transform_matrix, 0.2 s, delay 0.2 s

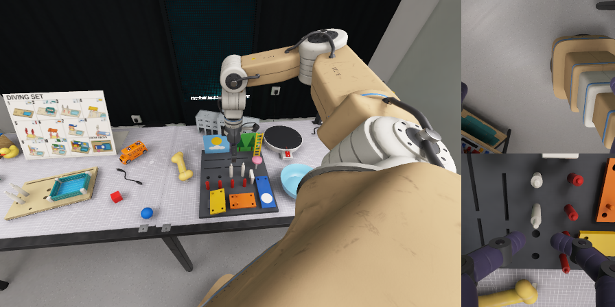R 369 -430 900, 0 0 -100, -70 72 0, 22, tips 0 -20 146, 0 19 146. L 404 355 1135, 0 0 -100, 0 -100 0, 126, tips 0 75 146, 0 -74 147. Base. Head -50 45. Camera 73 -63 1382, 45 -54 -71, -77 -64 0
right matrix: -0.718 -0.696 -0.002 0.369 -0.696 0.718 -0.002 -0.430 0.003 -0.001 -1.000 0.900; gripper: 0.022; thumb: 0.000 -0.020 0.146; index: 0.000 0.019 0.146
left matrix: 1.000 0.000 -0.001 0.404 0.000 -1.000 0.001 0.355 -0.001 -0.001 -1.000 1.135; gripper: 0.126; thumb: 0.000 0.075 0.146; index: 0.000 -0.074 0.147
base: 0.000 0.000 0.000
head: -0.871 0.784

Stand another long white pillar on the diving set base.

right matrix: -0.717 -0.697 -0.001 0.371 -0.697 0.717 -0.003 -0.429 0.003 -0.001 -1.000 0.892; thumb: 0.000 -0.020 0.145; index: 0.000 0.018 0.146
left matrix: 1.000 0.000 -0.003 0.404 0.000 -1.000 0.000 0.355 -0.003 0.000 -1.000 1.135
head: -0.868 0.783
